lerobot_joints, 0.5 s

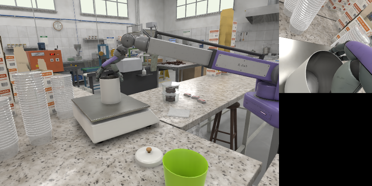R joints -2 104 293 -1 -67 2, 913 37 1153, 0 0 -100, 100 0 0, 93, tips 15 -20 116, 21 114 113, 4 115 117, -12 116 114, -29 111 91. Torso joints 670. Camera 683 921 1326, 8 -96 -26, -100 -7 -3
{"j1.pos": -1.7, "j2.pos": 103.8, "j3.pos": 293.5, "j4.pos": -1.4, "j5.pos": -66.9, "j6.pos": 1.9, "grip.pos": 100, "thumb_x.pos": 14.9, "thumb_y.pos": -20.0, "thumb_z.pos": 116.4, "index_x.pos": 21.0, "index_y.pos": 113.7, "index_z.pos": 113.1, "middle_x.pos": 4.1, "middle_y.pos": 114.9, "middle_z.pos": 116.8, "ring_x.pos": -12.4, "ring_y.pos": 115.7, "ring_z.pos": 113.8, "little_x.pos": -28.6, "little_y.pos": 111.0, "little_z.pos": 91.5, "t1.pos": 669.7}

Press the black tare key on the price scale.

{"j1.pos": -0.6, "j2.pos": 108.0, "j3.pos": 290.5, "j4.pos": 0.3, "j5.pos": -70.1, "j6.pos": -0.2, "grip.pos": 100, "thumb_x.pos": 14.9, "thumb_y.pos": -26.9, "thumb_z.pos": 113.4, "index_x.pos": 21.0, "index_y.pos": 119.5, "index_z.pos": 108.1, "middle_x.pos": 4.1, "middle_y.pos": 121.9, "middle_z.pos": 111.8, "ring_x.pos": -12.4, "ring_y.pos": 121.7, "ring_z.pos": 108.8, "little_x.pos": -29.6, "little_y.pos": 116.0, "little_z.pos": 86.5, "t1.pos": 669.7}
